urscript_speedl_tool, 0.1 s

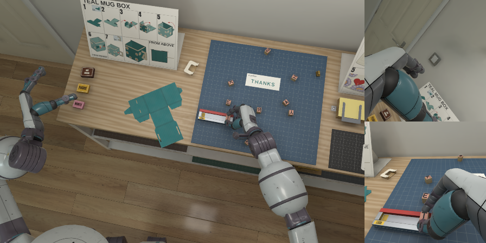R 93 1431 400, -55 81 18, 30 0 95, 6, tips 21 40 153, 24 76 155, 9 56 79. L -490 1024 409, 59 30 75, 78 5 -63, 119, tips 21 13 152, 30 -130 154, 6 -130 154. Base. Camera 1483, -7 96 26, 100 8 0

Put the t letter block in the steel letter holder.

speedl(in_tool([-0.017, 0.001, 0.015, 0.00, 0.00, 0.00]), a=5) # right
rq_move(255) # right
set_thumb([0.000, 0.000, 0.000]) # right
set_index([0.000, 0.000, 0.000]) # right
set_middle([0.000, 0.000, 0.000]) # right
speedl(in_tool([0.000, 0.000, 0.000, 0.00, 0.00, 0.00]), a=5) # left
rq_move(0) # left
set_thumb([0.000, 0.000, 0.000]) # left
set_index([0.000, 0.000, 0.000]) # left
set_middle([0.000, 0.000, 0.000]) # left
set_base([0.000, 0.000, 0.00])
